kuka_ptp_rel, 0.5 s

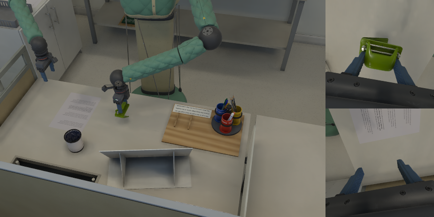R joints 49 82 -68 117 -104 76 134, 582 -525 225, -1 0 -100, 99 -14 0, 80. L joints 79 18 -106 93 77 -71 -23, 720 -80 137, -1 0 -100, -98 20 1, 65. Torso joints 835. Base. Camera 2026 310 1519, -68 -9 -72, -10 99 -3

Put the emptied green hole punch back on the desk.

R: PTP_REL {A1 0.00, A2 -0.09, A3 0.01, A4 -0.01, A5 -0.02, A6 0.05, A7 0.06}
L: PTP_REL {A1 -2.01, A2 -1.68, A3 0.00, A4 -5.12, A5 -0.30, A6 1.13, A7 -2.47}
L: GRIP(55.0)
